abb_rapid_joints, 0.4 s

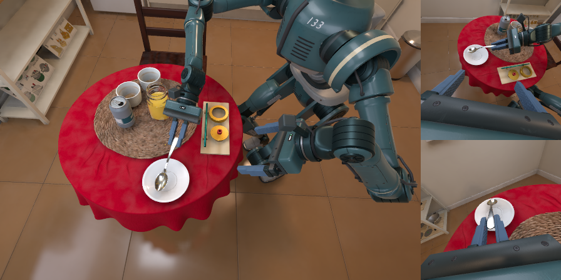R joints 85 7 -100 77 -130 25 45, 583 168 106, 52 69 -51, 80 -60 -1, 16. L joints 22 64 14 117 -85 91 -15, 428 328 247, 50 -50 -71, -71 -70 0, 110. Torso joints 260. Base. Camera 637 530 706, -23 -48 -85, -94 35 5
T_ROB_R: MoveAbsJ [84.8,6.8,-100.1,76.6,-130.4,24.7,44.5], vmax, fine, tool0;
T_ROB_R: g_MoveTo 16.2;
T_ROB_L: MoveAbsJ [22.1,63.6,14.1,116.9,-84.8,90.6,-14.6], vmax, fine, tool0;
T_ROB_L: g_MoveTo 110.0;
Set_torso [260.1];
Set_base [0.0,0.0,0.0];

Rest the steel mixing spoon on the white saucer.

T_ROB_R: MoveAbsJ [83.2,5.5,-100.2,73.9,-130.7,23.1,43.8], vmax, fine, tool0;
T_ROB_R: g_MoveTo 7.9;
Set_base [0.0,0.2,0.0];
